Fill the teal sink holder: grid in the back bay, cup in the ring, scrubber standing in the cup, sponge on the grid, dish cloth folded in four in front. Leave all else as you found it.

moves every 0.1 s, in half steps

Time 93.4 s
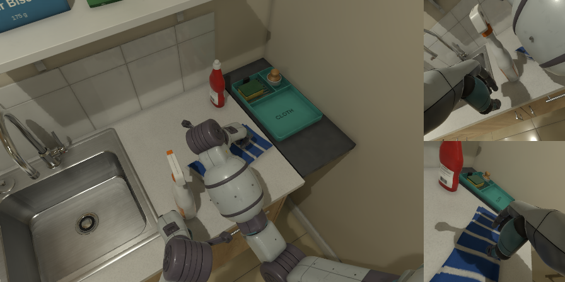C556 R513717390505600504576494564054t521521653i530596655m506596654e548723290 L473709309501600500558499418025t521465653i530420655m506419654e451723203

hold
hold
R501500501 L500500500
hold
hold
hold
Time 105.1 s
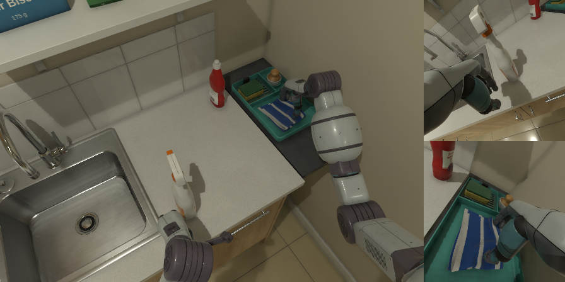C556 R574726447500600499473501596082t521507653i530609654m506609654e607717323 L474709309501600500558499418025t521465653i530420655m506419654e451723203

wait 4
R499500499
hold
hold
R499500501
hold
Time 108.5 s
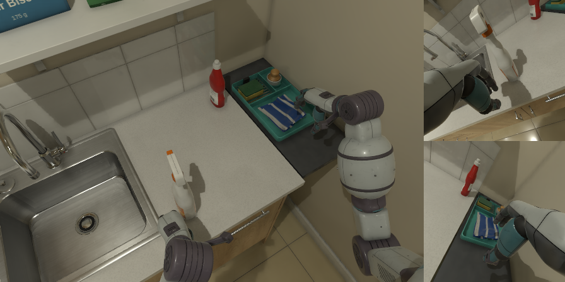C556 R578700413497599514463485592087t522506654i530612655m506614654e618728302 L474709309501600500558499418025t521465653i530420655m506419654e451723203

R487546610489476491500t500506500i500496500m500497500
R487546610489476491500t500496499i500502499m500499500e500454579
R487546610491476490500e495452578
R488548606493476490500e493450575
R491550587495480491500t500498500i500501500
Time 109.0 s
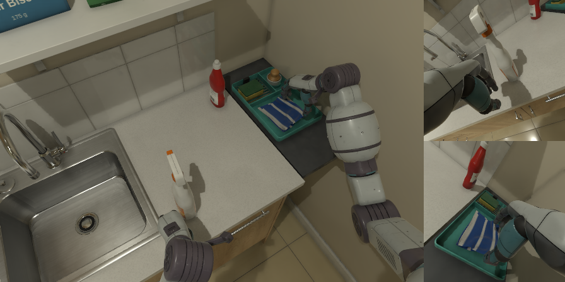C556 R575712439504600504444499583090t521503653i530613654m506613654e618716323 L473709309501600500558499418025t521465653i530420655m506419654e451724203

R493554563497486494500
R496560534500492497500
R498558513
R500550500
R500534497
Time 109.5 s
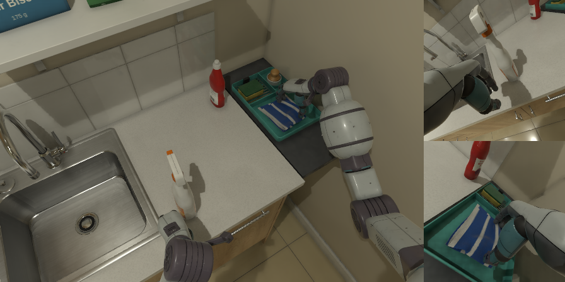C556 R575725445506600503440501580091t521502653i530613654m506613654e617713325 L474709308501600500558499418025t521465653i530420655m506419654e451724203

R500518500
hold
hold
hold
R500480500
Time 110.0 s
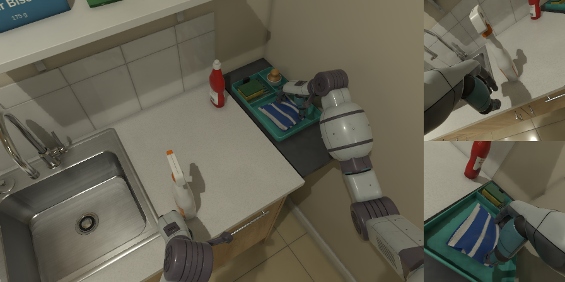C556 R575726445506600504440500580091t521502653i530614654m506613654e617714324 L474709308501600500558499418025t521465653i530420655m506419654e451724203

R500456497
R500434492500502500500
R500432476501504501500t500499500i500501500m500501500e497496503
R499438449504510504500t500496500i500504500m500505500
R498448423505516509500
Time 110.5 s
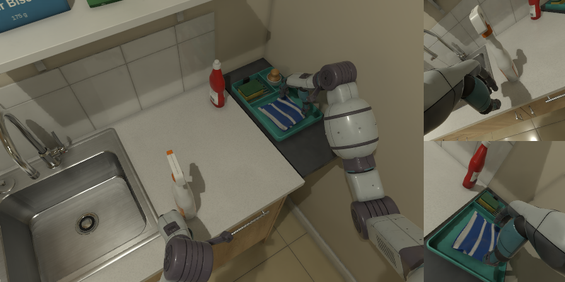C556 R574711439504600506444497583096t521500653i530616654m506616654e617714325 L473709309501600500558499418025t521465653i530420655m506419654e451723203

R498460404507520510500
R499460398507522510500
R497462397508522509500
R497460397507522507500e487542433
R497462397507520507500e483540434
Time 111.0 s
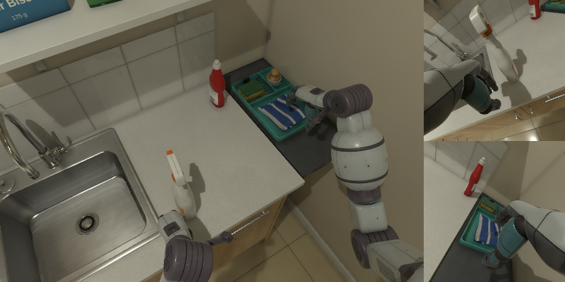C556 R574701414497599514461486591099t521498653i530617654m506618654e617726307 L474709309501600500558499418025t521465653i530420655m506419654e451723203

R496462398507520507500
R497468411505518506500
R496472428505516506500
R499484457
hold
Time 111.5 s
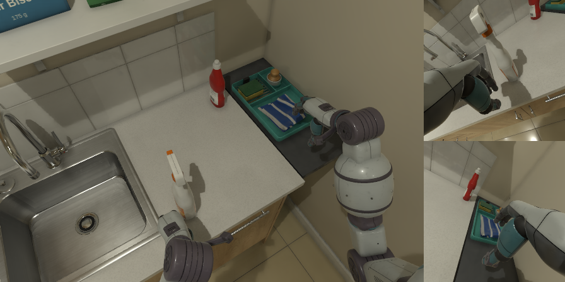C556 R573694396494598520474479594099t521498653i530617654m506618654e614732294 L474709308501600500558499418025t521465653i530420655m506419654e451724203

R500502500499500499500
hold
hold
hold
Lt500502500i500498500m500498500
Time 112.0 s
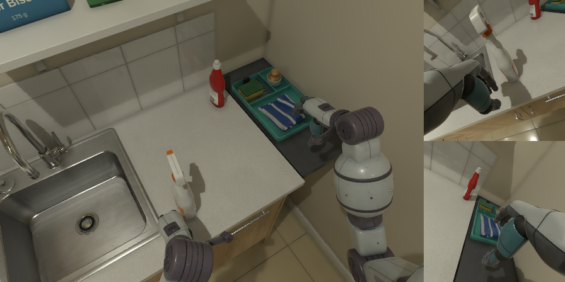C556 R573695396494598520474479594099t521498653i530617654m506618654e614732294 L474709308501600500558499418025t521465653i530420655m506419654e451724203

Lt500505500i500494500m500495500
Lt500508500i500491500m500492500
Lt500510500i500490500m500490500
Lt500511500i500489500m500489500
Lt500512500i500489500m500489500
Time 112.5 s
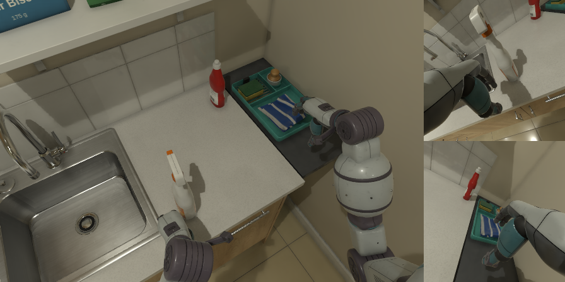C556 R573695396495598520474479594099t521498653i530617654m506618654e614732294 L474709309501600500558499418047t521476653i530408655m506408654e451724203

Lt500512500i500489500m500489500
Lt500512500i500489500m500489500
Lt500511500i500489500m500489500
Lt500509500i500492500m500491500
Li500495500
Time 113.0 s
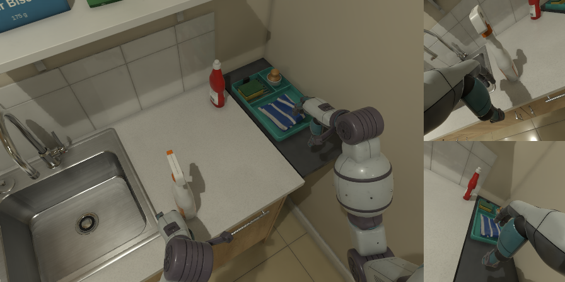C556 R573695396495598520474479594099t521498653i530617654m506618654e614732294 L474709309501600500558499418084t521494653i530390655m505389655e451724203

hold
hold
hold
hold
hold
